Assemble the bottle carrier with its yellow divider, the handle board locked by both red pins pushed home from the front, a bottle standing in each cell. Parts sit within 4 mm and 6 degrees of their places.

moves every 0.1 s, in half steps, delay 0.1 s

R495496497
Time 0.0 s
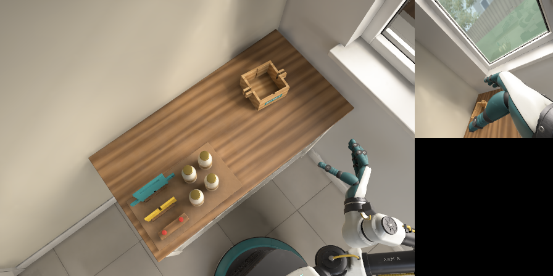C572 R592735312446521581583500555096t515488623i521606624m504606625r487607622l472604602e668744241

B500499504
B500498513
B499497526
B499495540
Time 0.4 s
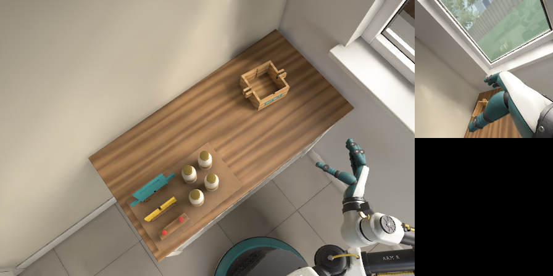C572 R588735313443521579581501559096t515488623i521606624m504606625r487607622l472604602e667744245

B499493551
B499491560
B498490568
B498490573
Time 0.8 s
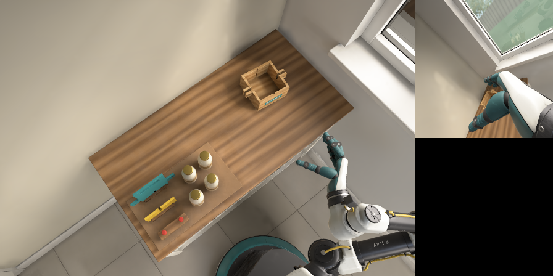C572 R572735317432521570571501570096t515488623i521606624m504606625r487607622l472604602e662744258

B499490576
B499490576
B499490573
B499491568
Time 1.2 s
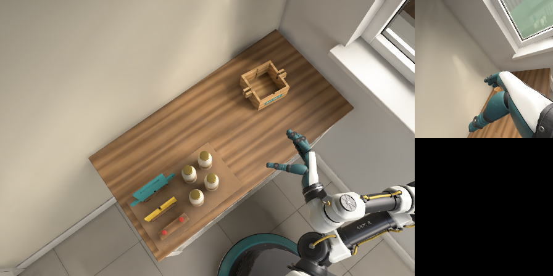C572 R548735317418521553554501584096t515488623i521606624m504606625r487607622l472604602e649744279

R497496496 B499491562
B499493551
B499495540
B499496527
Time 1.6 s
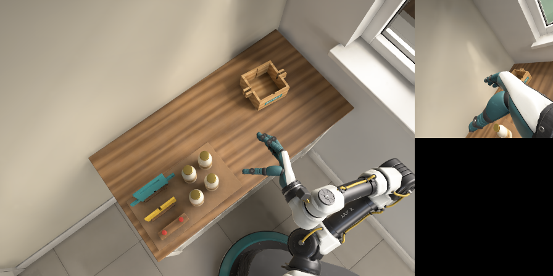C572 R529735313410521537539501592096t515488623i521606624m504606625r487607622l472604602e634744295

B499498514
hold
hold
hold
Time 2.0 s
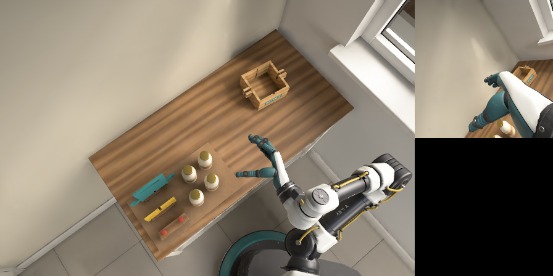C572 R526735312408521534535501594096t515488623i521606624m504606625r487607622l472604602e630744298

hold
hold
R499494496
R501486494e499494508
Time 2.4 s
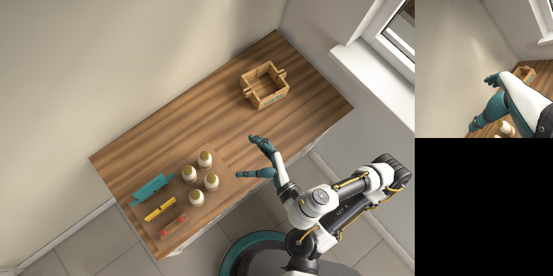C572 R526735312408521534535501594096t515488623i521606624m504606625r487607622l472604602e630744299

R501474494e501480508
R501464494e501464508
R501458494e501454508
R499452496500500502500e505444503
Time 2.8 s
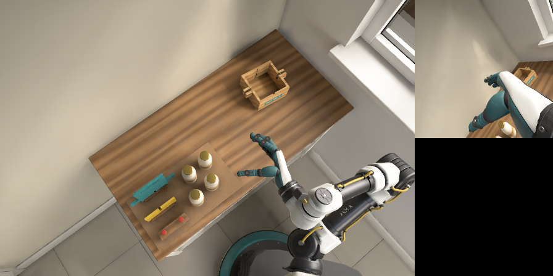C572 R526729312408521534535501594096t515488623i521606624m504606625r487607622l472604602e631739298

R499444494e507436493
R497440494e510430486
R497446494e505438495
R497454496e503446504
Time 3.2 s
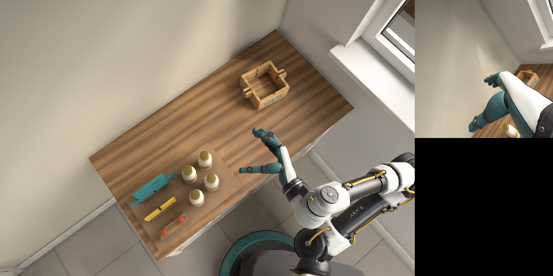C572 R527717311408520534535501594096t515488623i521606624m504606625r487607622l472604602e634722293

R495456497e501448504
R495456497e501448504
R497454496e500446502
R497456494e501448506
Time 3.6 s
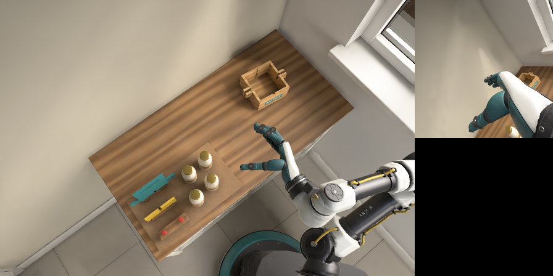C572 R527710312408520534535501594096t515488623i521606624m504606625r487607622l472604602e635712292

R495454495e501448504
R495456497e499450506
R495454497e499450504
R495456497e499450506
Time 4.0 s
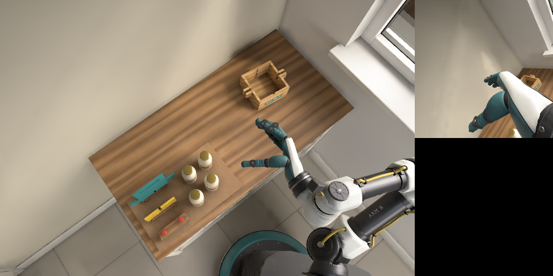C572 R527701311408520534535501594096t515488623i521606624m504606625r487607622l472604602e636700290

R493454497e499448504
R493456497500500498500e497452507
R495456497e499454504
R495458495e499456508
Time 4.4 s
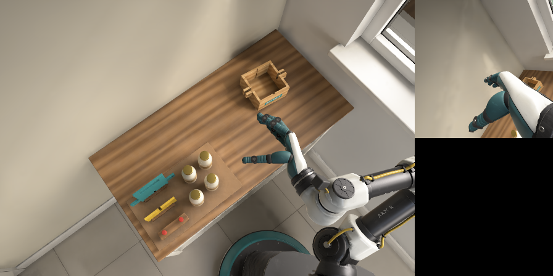C572 R527691312408521534535501594096t515488623i521606624m504606625r487607622l472604602e636685288

R493454495e499454506
R493454497e497454507
R493456497e498458511
R493456497e498458512
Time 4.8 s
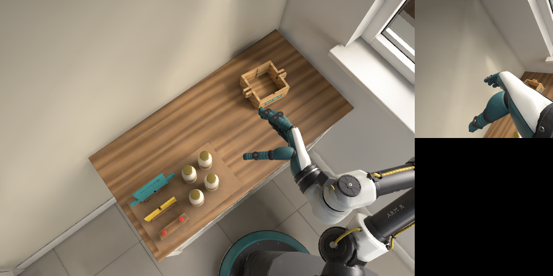C572 R527683312408521534535501594096t515488623i521606624m504606625r487607622l472604602e636677287

R493456497e498458511
R495456497e498458511
R495458495e498460512
R493460495e497462517
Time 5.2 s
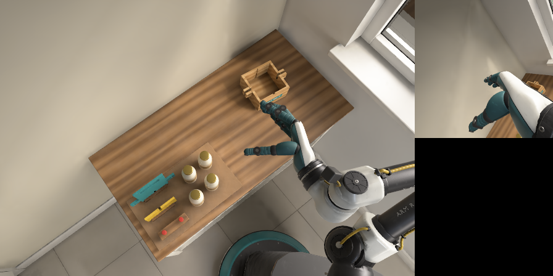C572 R526673312408521534535501594096t515488623i521606624m504606625r487607622l472604602e636664287

R493466495e496466523
R493476497e496480523
R495486497e497494517
hold
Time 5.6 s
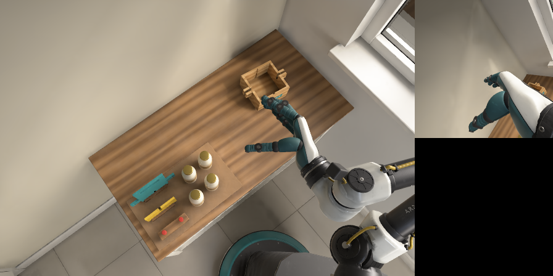C572 R526668312408521534535501594096t515488623i521606624m504606625r487607622l472604602e635657289

hold
hold
hold
hold
